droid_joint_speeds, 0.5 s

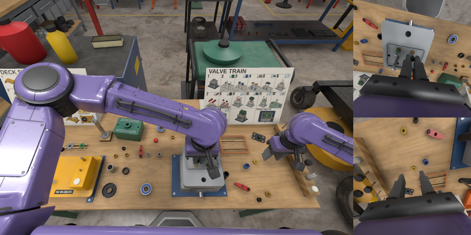R joints 116 92 49 126 -72 -93 62, 374 -371 130, 0 0 -100, -2 100 0, 38. L joints 105 8 77 110 -53 -89 127, 328 -69 204, 0 0 -100, -2 100 0, 11. Torso joints 809. Base. Camera 124 1 716, 60 1 -80, 1 -100 0

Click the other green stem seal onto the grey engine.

[0.00, 0.00, 0.00, 0.00, 0.00, 0.00, 0.00, 0.59, 0.00, 0.00, -0.01, 0.00, -0.01, 0.01, -0.01, 1.00, 0.000, 0.000, 0.000, 0.000]
